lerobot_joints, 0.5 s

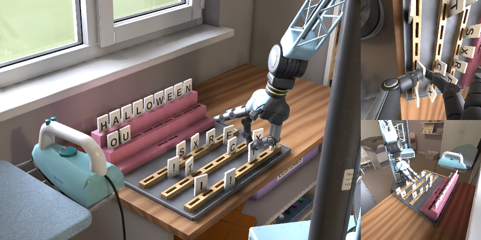R joints 16 27 18 121 4 21 -41, 663 44 89, 21 17 -96, 76 59 27, 1, tips 0 -8 175, 30 127 155, 0 17 180, -30 127 155. Torso joints 425. Camera -621 545 823, 88 -19 -44, -20 -98 2
{"j1.pos": 15.5, "j2.pos": 26.8, "j3.pos": 18.3, "j4.pos": 120.8, "j5.pos": 4.0, "j6.pos": 21.4, "j7.pos": -41.1, "grip.pos": 1, "thumb_x.pos": 0.0, "thumb_y.pos": -7.9, "thumb_z.pos": 174.8, "index_x.pos": 30.3, "index_y.pos": 126.9, "index_z.pos": 154.9, "middle_x.pos": 0.0, "middle_y.pos": 16.7, "middle_z.pos": 179.8, "ring_x.pos": -30.3, "ring_y.pos": 126.9, "ring_z.pos": 154.9, "t1.pos": 425.0}

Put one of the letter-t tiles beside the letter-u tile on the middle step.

{"j1.pos": 8.0, "j2.pos": 26.2, "j3.pos": 19.6, "j4.pos": 115.8, "j5.pos": 5.6, "j6.pos": 23.0, "j7.pos": -34.0, "grip.pos": 0, "thumb_x.pos": 0.0, "thumb_y.pos": 2.1, "thumb_z.pos": 169.8, "index_x.pos": 30.3, "index_y.pos": 127.5, "index_z.pos": 154.3, "middle_x.pos": 0.0, "middle_y.pos": 5.7, "middle_z.pos": 176.5, "ring_x.pos": -30.3, "ring_y.pos": 127.5, "ring_z.pos": 154.3, "t1.pos": 425.0}
